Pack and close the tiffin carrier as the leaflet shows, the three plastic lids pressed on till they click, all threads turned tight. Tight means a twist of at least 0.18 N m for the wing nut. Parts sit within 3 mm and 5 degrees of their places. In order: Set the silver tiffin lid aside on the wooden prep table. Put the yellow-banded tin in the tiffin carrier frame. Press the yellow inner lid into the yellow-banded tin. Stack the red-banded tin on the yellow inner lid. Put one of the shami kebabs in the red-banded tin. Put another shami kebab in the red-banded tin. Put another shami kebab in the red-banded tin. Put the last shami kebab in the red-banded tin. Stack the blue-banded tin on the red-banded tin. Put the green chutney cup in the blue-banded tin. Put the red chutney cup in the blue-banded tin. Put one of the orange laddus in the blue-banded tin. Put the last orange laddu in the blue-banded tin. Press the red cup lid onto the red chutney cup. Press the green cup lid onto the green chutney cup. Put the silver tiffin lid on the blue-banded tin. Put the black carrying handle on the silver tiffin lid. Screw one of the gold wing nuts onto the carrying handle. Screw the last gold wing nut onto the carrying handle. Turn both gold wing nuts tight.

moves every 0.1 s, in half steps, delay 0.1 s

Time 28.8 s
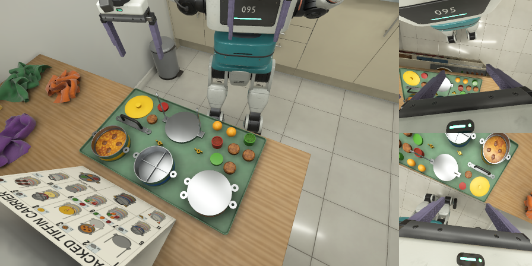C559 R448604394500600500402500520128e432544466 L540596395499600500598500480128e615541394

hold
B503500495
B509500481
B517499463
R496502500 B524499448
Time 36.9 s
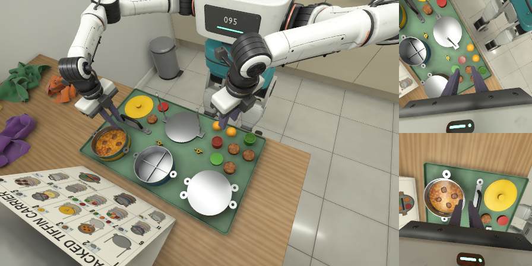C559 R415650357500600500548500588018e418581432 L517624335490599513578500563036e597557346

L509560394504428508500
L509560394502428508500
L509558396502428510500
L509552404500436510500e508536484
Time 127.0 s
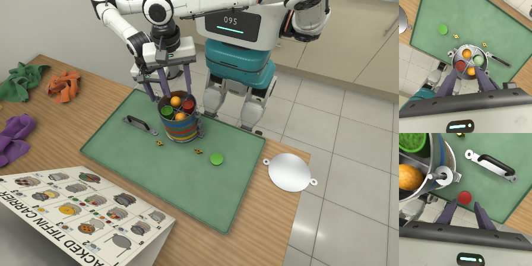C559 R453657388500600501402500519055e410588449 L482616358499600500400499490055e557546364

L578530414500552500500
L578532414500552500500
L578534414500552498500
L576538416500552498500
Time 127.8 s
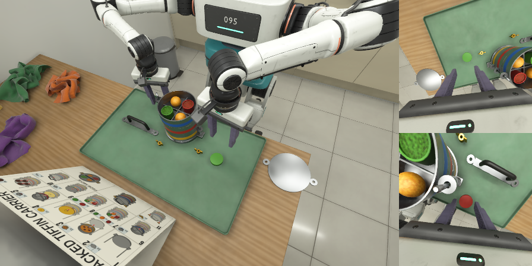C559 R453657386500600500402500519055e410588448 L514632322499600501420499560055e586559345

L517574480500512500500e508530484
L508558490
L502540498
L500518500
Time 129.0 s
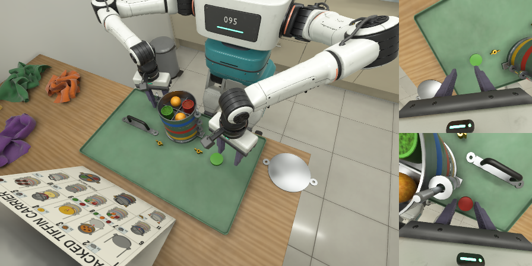C559 R453663385500600500402500519055e410591447 L518649318500600500427500568055e588567341

hold
hold
R500500500500500500490
hold
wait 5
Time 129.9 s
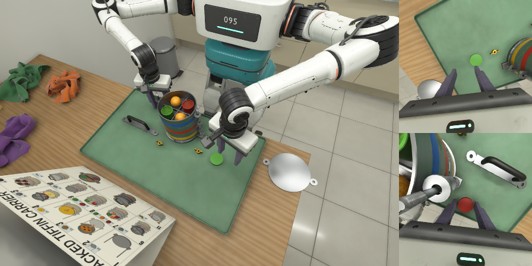C559 R453665386500600500402500519055e410592447 L518649318500600500427500568055e588566341

hold
hold
hold
R500482500500500500496
R500460500
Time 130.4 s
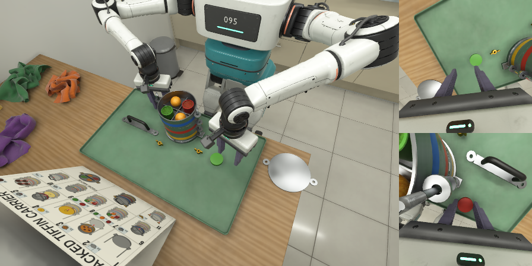C559 R453665386500600500402500519047e410592447 L518649318500600500427500568055e588567341

R500426500
R500396500
R502376500e510444498
R504370496500504500500e516438492
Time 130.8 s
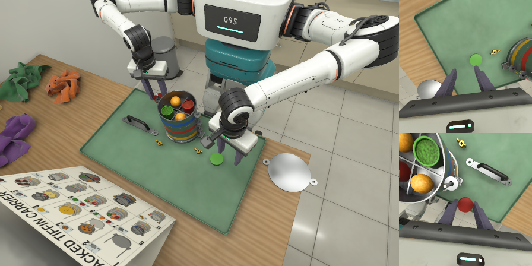C559 R453646386500600500402500519047e410586448 L518649318500600500427500568055e588567341

R516376482502520500500e525438475
R531392467502540500500
R549426447502564500500
R566460432500582500500
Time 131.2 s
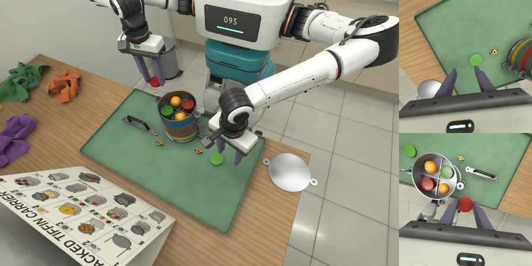C559 R458621381500600500408500539047e416573443 L518649318500600500427500568055e588567341

R572486422500592500500e562460424
R572498422498592500500e566466430
R560516436498578500500e554482443
R545532451498560500500
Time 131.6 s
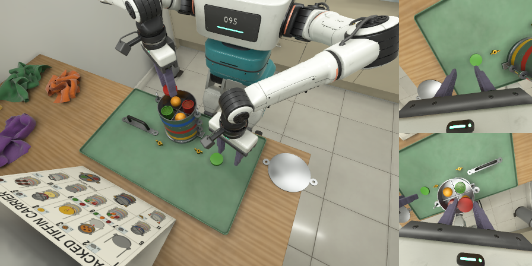C559 R473618365500600501452499588047e429564427 L518649318500600500427500568055e588566341

R525540471498536500500
R510538488498514500500
R500524498
hold
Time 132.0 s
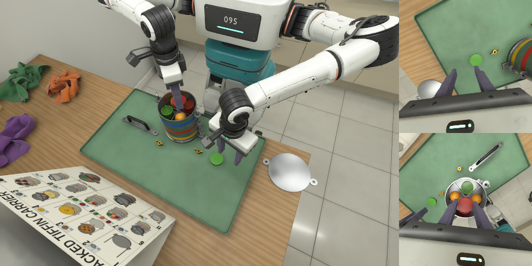C559 R478626360500600500473500596047e434565420 L518649318500600500427500568055e588566341

R500500500
hold
R502500500
R512502504
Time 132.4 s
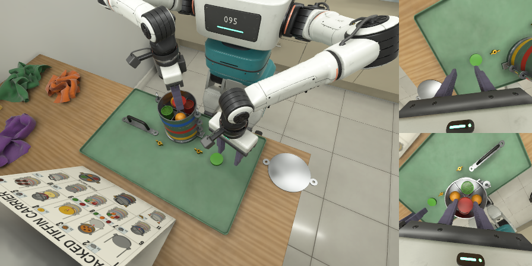C559 R478626359500600500472500596047e434565420 L518649318500600500427500568055e588566341

R524506507
R532514509
R530520509
R518520504
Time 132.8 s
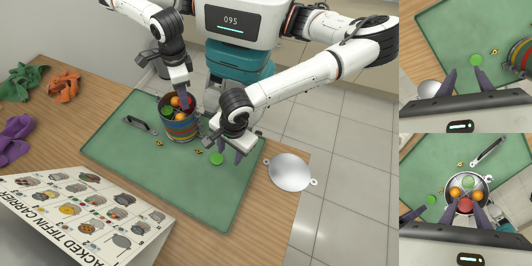C559 R483628361500600500472500596047e435565419 L518649318500600500427500568055e588566341

R506518502
R500516500
R500512500500500500510
R500510498500500500504
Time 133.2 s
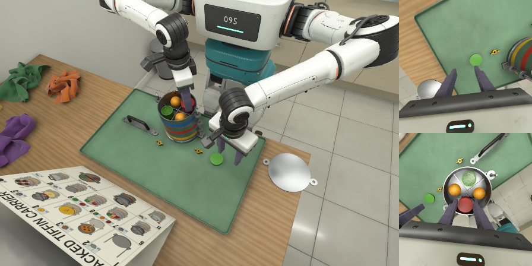C559 R485632361500600500472500596048e435567418 L518649318500600500427500568055e588566341

hold
hold
hold
hold
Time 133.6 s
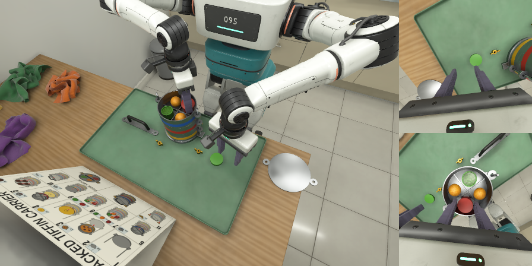C559 R485633361500600500472500596051e435567418 L518649318500600500427500568055e588566341

hold
hold
R500488500
R500478502
R504478502
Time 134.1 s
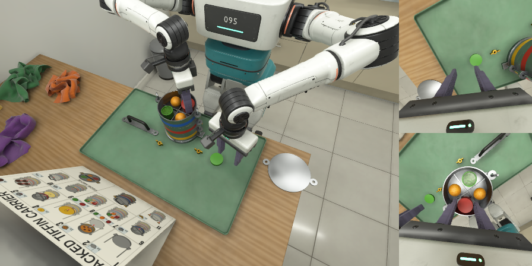C559 R485632361500600500472500596051e435567418 L518649318500600500427500568055e588566341

R506482500
hold
hold
hold
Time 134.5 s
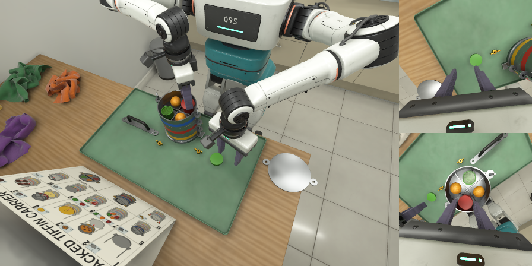C559 R485628361500600500472500596051e436565418 L518649318500600500427500568055e588566341

R500500500500500500472
hold
hold
hold
hold
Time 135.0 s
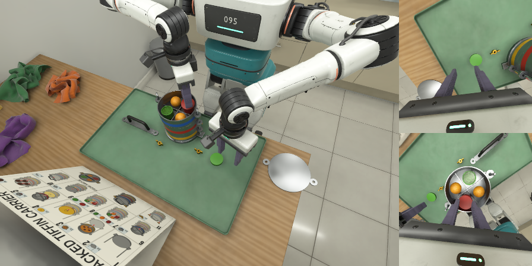C559 R485628361500600500472500596027e436565418 L518649318500600500427500568055e588566341

hold
R500506500
R500514500
R500520500
R500520500
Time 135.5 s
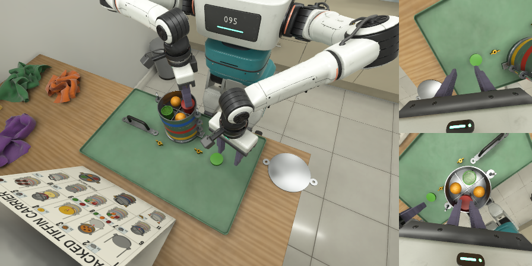C559 R485629361500600500472500596024e436566418 L518649318500600500427500568055e588566341

R500524500
R500532500
R500526498
R500532498
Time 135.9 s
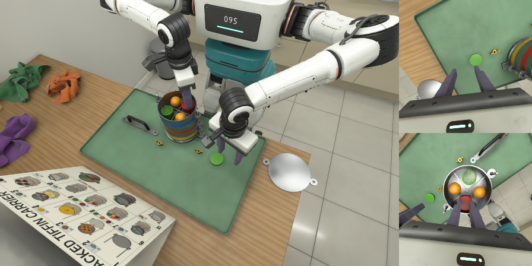C559 R486631362500600500472500596023e435567418 L518649318500600500427500568055e588566341

R498536498
Re498508500
R498530498
R498520498
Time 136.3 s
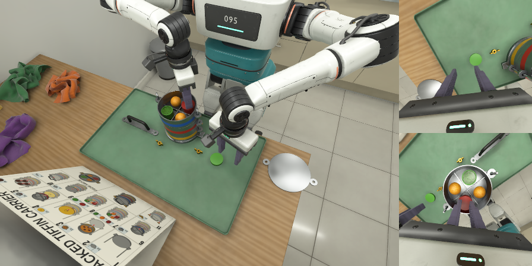C559 R486631362500600499472501596023e435566418 L519649318500600500427500568055e588567341

R500510498
R500498498
R500494498
hold
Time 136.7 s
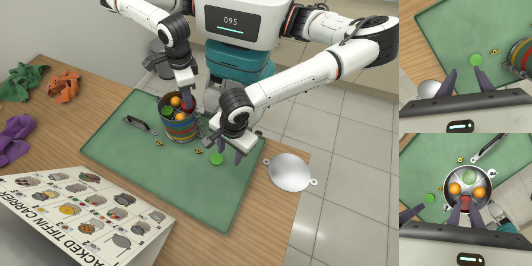C559 R486631362500600500472499596023e436566418 L518649318500600500427500568055e588567341

R500496500
hold
hold
R500492500
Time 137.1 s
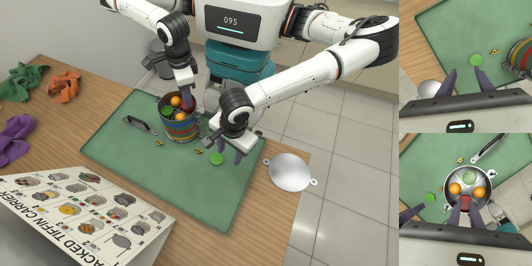C559 R485630361500600500472500596023e436566418 L518649318500600500427500568055e588567341

R500486500500500500529
R498484498500496500500
R496488496500494500500
R496494496500496500500
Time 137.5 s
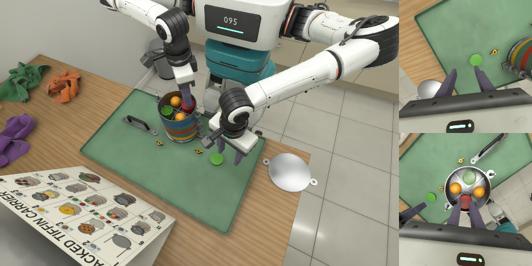C559 R485628361500600500471500596029e436565418 L518649318500600500427500568055e588567341

R498498498500498500500
hold
R500502500
R500512500
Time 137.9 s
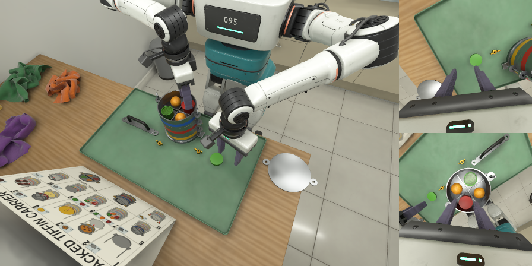C559 R485627361500600500469500595052e436565418 L518649318500600500427500568055e588567341

R500522500
R500526500
R500524500
R500514500
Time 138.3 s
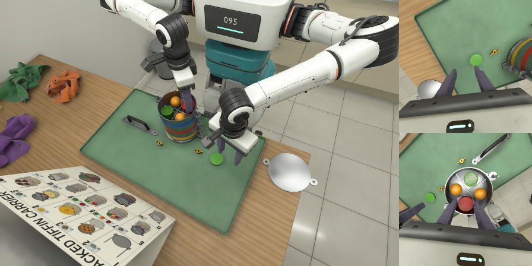C559 R485632361500600500469500595052e436567418 L518649318500600500427500568055e588567341

hold
hold
R500500500500500500492
hold
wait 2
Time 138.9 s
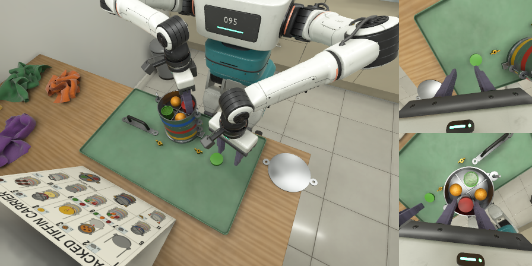C559 R485633361500600500469500595049e435567418 L518649318500600500427500568055e588567341

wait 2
R500498502500500500496
R502498502
R502500502
R502502504500500500510
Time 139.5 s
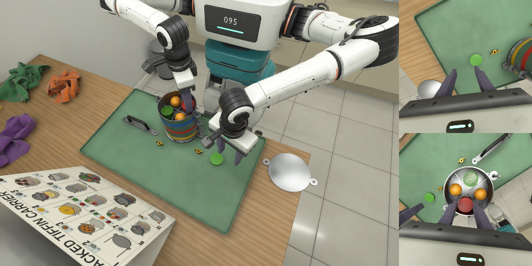C559 R485633361500600500469500595047e435567418 L518649318500600500427500568055e588567341

R500502502500500500505
hold
hold
hold
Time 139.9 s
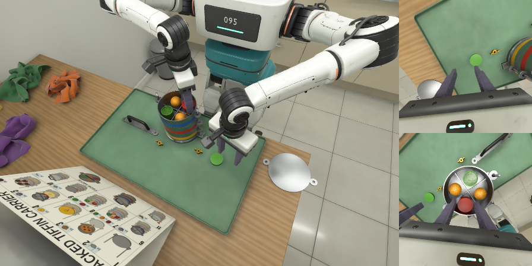C559 R485633361500600500469500595057e435567418 L518649318500600500427500568055e588567341

hold
hold
hold
R500482500 L492508504500512500500
R498462502 L482516510500526500500
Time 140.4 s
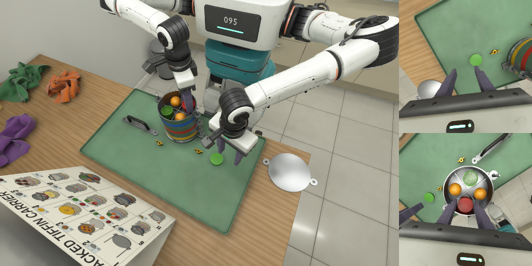C559 R485633361500600500469500595052e435567418 L518649318500600500428500569055e588567341

R486434502500496500500 L468528517500546500500
R466420505500488500540 L457536521500558500500
R434438510500478500540e475484535 L464532517500550500500
R404474515500470500540e457502545 L476520513500536500500
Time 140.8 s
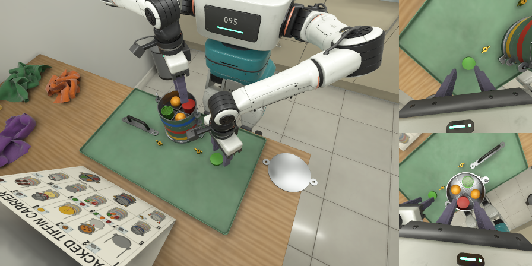C559 R480618362500600500463500593052e435563421 L511656321500600500456500590055e582571340

R385510519500464500540e443524550 L488510506500518500500
R379534521500460500540e441538552
R375542521500458502534
R375544521500458502500
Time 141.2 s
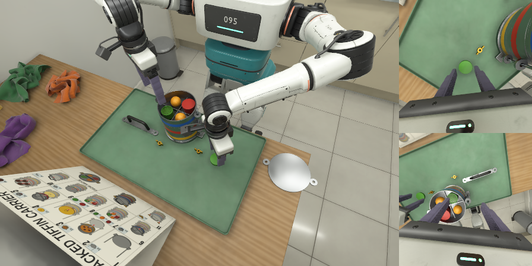C559 R455621366501600499439501579108e424567431 L509658322500600500467500594055e579572339

R377544521502460502500
R379544521502460502500
R389544519500464502500
R408544516500470502500
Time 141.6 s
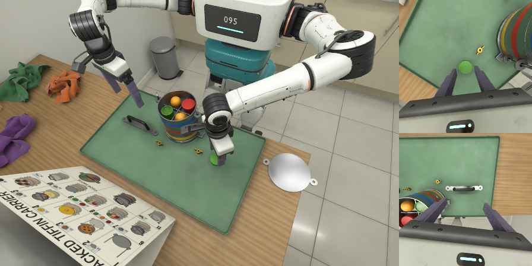C559 R429631371500600500418500558114e415577442 L509658322500600500466500594055e579572339

R444542508500480502500
R476536503e494512512
R494522500e498502506
hold
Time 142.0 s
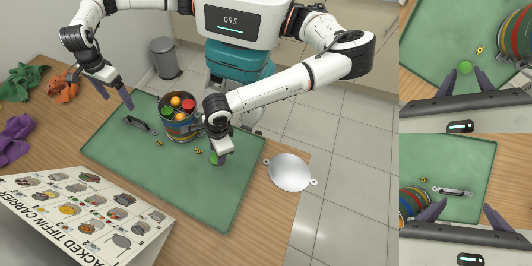C559 R418638372500600500412500548114e412582447 L509658322500600500466500594055e579572339

R502500500500500500500
hold
L500502500
L498516500
L498532500
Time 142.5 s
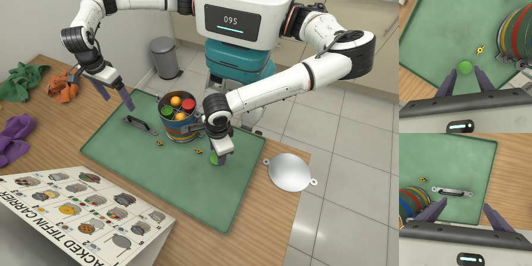C559 R418639372500600500412500548114e412582447 L509658322500600500466500594055e579572339

L498536500
L500530500
L500516500
hold
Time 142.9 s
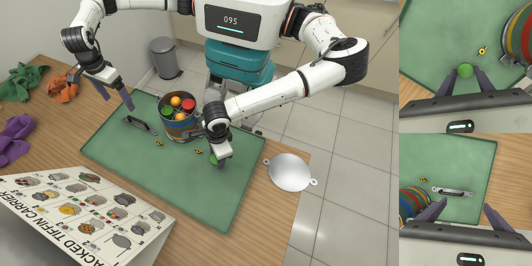C559 R418639372500600500412500548114e412582447 L509665322500600500466500594055e578576338

L500500500
L500500500500500500490
hold
hold
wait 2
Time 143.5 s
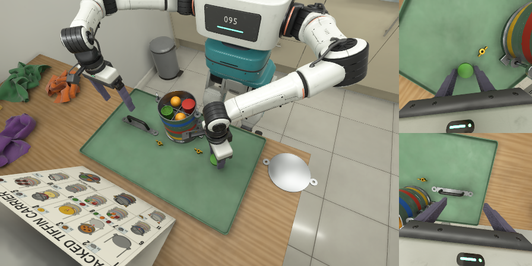C559 R418639372500600500412500548114e412582447 L508665322500600500466500594047e578576338

L500500500500500500496
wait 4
L500486500
L500468500
L500438500
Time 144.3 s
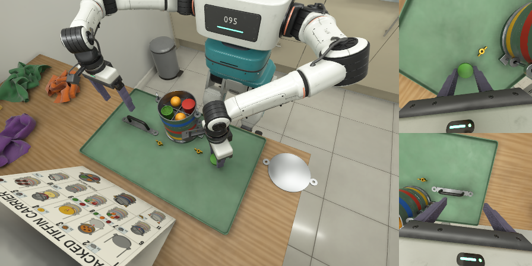C559 R418639372500600500412500548114e412582447 L508663322500600500466500594047e578575338

L500414500e510458514
L500392500e507448520
L496384504
L486384516
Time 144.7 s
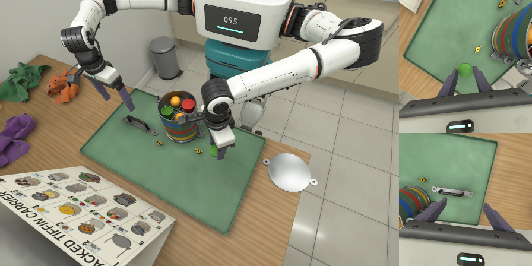C559 R418639372500600500412500548114e412582447 L509647322500600500466500594047e580567341

L471392529500502500500
L449416551
L430442570
L420468582500502500500
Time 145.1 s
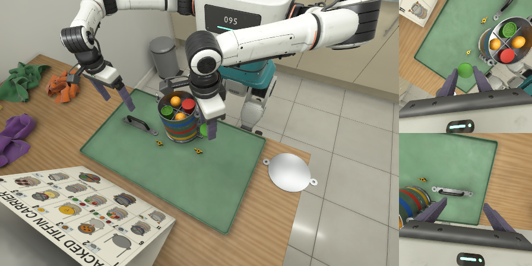C559 R418639372500600500412500548114e412582447 L500622331500600500467500594047e575558347

L416486586500502500500e425486538
L416494586500502500500e423490542
L420498582e427498542
L434514566500502502500e441508532
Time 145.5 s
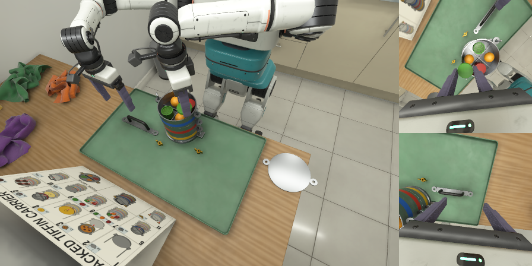C559 R418639372500600500412500548114e412582447 L482619349501600500468500595047e558555355

L453530547
L473536525
L490532510
L498520502
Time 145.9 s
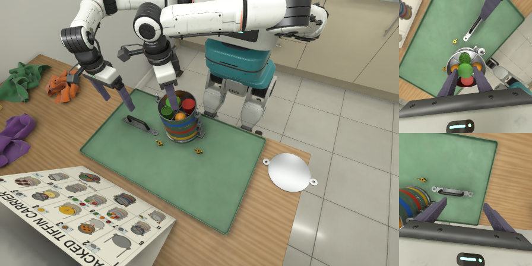C559 R418639372500600500412500548114e412582447 L473625358500600500469500595047e548558360

hold
hold
hold
L488502496
L474506491
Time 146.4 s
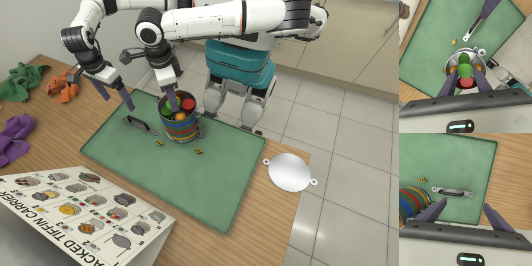C559 R418639372500600500412500548114e412582447 L473626358500600500469500595047e548558359

L468514491
L472520491
L484520494
L494518498
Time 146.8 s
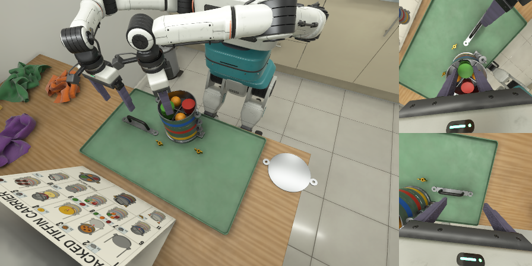C559 R418639372500600500412500548114e412582447 L468629356500600500469500595047e542563362

L500514500
L500512500500500500510
L500508500500500500505
hold
